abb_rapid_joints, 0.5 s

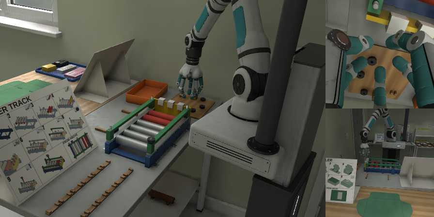R joints 34 24 116 1 40 -6, 449 -261 146, 0 1 -100, 88 -48 -1, 39, tips 0 -28 147, 26 -9 147, 17 22 147, -16 23 146, -26 -8 146. Torso joints 692. Base. Camera -289 1046 756, 51 -75 -42, -81 -58 7
MoveAbsJ [34.3,24.5,115.8,0.9,40.2,-6.4], vmax, fine, tool0;
g_MoveTo 39.5;
Set_thumb [0.0,-27.9,146.6];
Set_index [26.1,-8.9,146.8];
Set_middle [16.6,22.2,146.6];
Set_ring [-15.7,22.7,146.4];
Set_little [-26.4,-8.1,146.4];
Set_torso [691.8];
Set_base [0.0,0.0,0.0];

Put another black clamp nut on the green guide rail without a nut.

MoveAbsJ [41.4,42.5,99.1,-0.1,38.6,-31.9], vmax, fine, tool0;
Set_thumb [0.0,-28.1,146.0];
Set_index [26.5,-8.7,146.3];
Set_middle [16.5,22.2,146.6];
Set_ring [-15.9,23.3,146.5];
Set_little [-26.5,-8.2,146.4];
